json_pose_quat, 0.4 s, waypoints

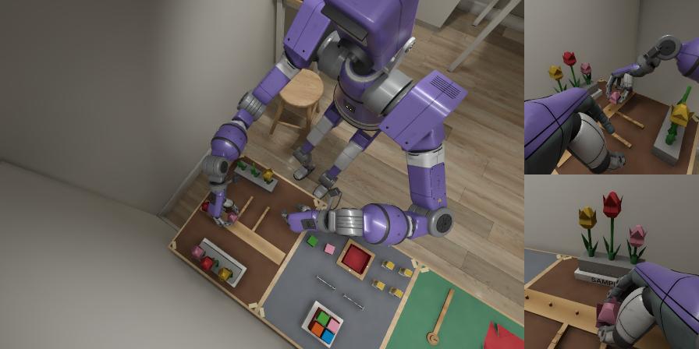R 615 -14 72, -13 51 -85, 97 24 0, 26, tips 15 24 124, 24 65 125, 6 66 126, -10 40 61. L 446 124 167, -18 -47 -87, -93 36 0, 18, tips 15 -24 125, 15 -70 126, 7 -44 75, -10 -41 66. Base. Camera 601 190 998, -19 -26 -95, -74 67 -4
{"right": {"position": [0.615, -0.014, 0.072], "rotation": [0.215, -0.592, -0.759, -0.166], "gripper": 0.026, "thumb": [0.015, 0.024, 0.124], "index": [0.024, 0.065, 0.125], "middle": [0.006, 0.066, 0.126], "ring": [-0.010, 0.040, 0.061]}, "left": {"position": [0.446, 0.124, 0.167], "rotation": [0.213, 0.546, -0.796, 0.148], "gripper": 0.018, "thumb": [0.015, -0.024, 0.125], "index": [0.015, -0.070, 0.126], "middle": [0.007, -0.044, 0.075], "ring": [-0.010, -0.041, 0.066]}, "base": [0.000, 0.000, 0.000]}

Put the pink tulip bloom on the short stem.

{"right": {"position": [0.552, -0.068, 0.116], "rotation": [0.220, -0.580, -0.769, -0.155], "gripper": 0.011, "thumb": [0.015, 0.031, 0.123], "index": [0.023, 0.063, 0.125], "middle": [0.006, 0.061, 0.124], "ring": [-0.010, 0.041, 0.058]}, "left": {"rotation": [0.213, 0.547, -0.796, 0.148], "thumb": [0.015, -0.023, 0.125], "index": [0.015, -0.070, 0.125], "middle": [0.007, -0.043, 0.075]}}
